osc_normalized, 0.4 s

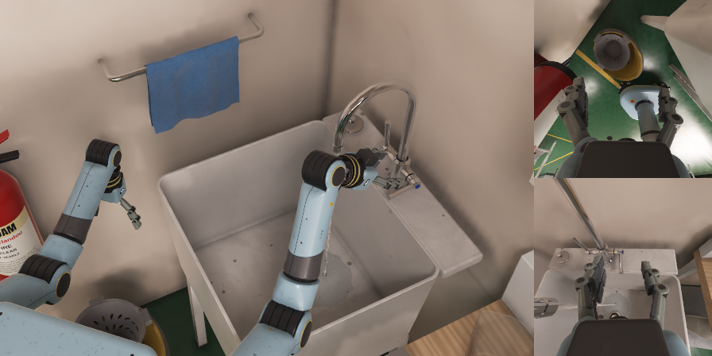R 719 -411 1059, 67 -48 -57, -62 -78 -8, 59. L 608 241 752, -10 0 -100, 0 -100 0, 104. Camera -304 -483 2196, 62 21 -76, 32 -95 -1

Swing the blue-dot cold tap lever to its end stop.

done
